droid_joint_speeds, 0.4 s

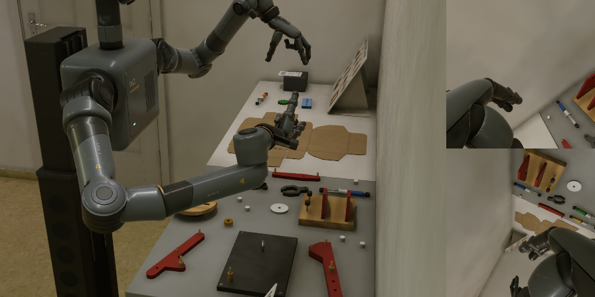R joints 27 56 -34 106 -42 36 -69, 550 -24 409, 29 79 54, 4 55 -83, 96, tips 17 -13 122, 29 106 123, 6 107 125, -13 40 67. L joints 11 67 27 130 72 -102 30, 467 387 431, 0 0 -100, -100 0 0, 96, tips 17 13 122, 29 -106 123, 6 -107 125, -13 -40 67. Torso joints 681. Base. Camera 704 -1373 907, -23 89 -41, 97 24 -1

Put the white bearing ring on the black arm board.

[-0.68, -0.03, 0.10, 0.11, 1.02, -0.82, 0.87, 0.00, 0.000, 0.000, 0.000, 0.000, 0.000, 0.000, 0.000, 0.000, 0.000, 0.000, 0.000, 0.000, 0.01, 0.00, 0.00, 0.00, 0.01, 0.00, 0.00, 0.00, 0.000, 0.000, 0.000, 0.000, 0.000, 0.000, 0.000, 0.000, 0.000, 0.000, 0.000, 0.000, -0.003, 0.000, 0.000, 0.000]
